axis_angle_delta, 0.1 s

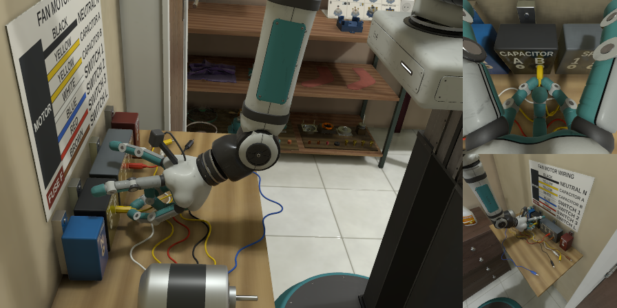R 625 236 47, 82 2 -57, -45 -59 -67, 83, tips 0 -119 127, 112 -36 129, 6 7 146, 12 -17 93, -9 -4 146. Base. Camera 492 847 556, -4 -85 -53, -100 1 7

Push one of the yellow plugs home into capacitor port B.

position: 0.7 0.0 0.1; rotation: 0.25 -0.96 -0.16 0.5; gripper: 8.7; thumb: 0.0 0.0 0.0; index: 0.0 0.0 0.0; middle: 0.3 0.5 0.1; ring: 0.0 0.0 0.0; little: -0.5 -0.2 0.1
base: 0.0 0.0 0.0
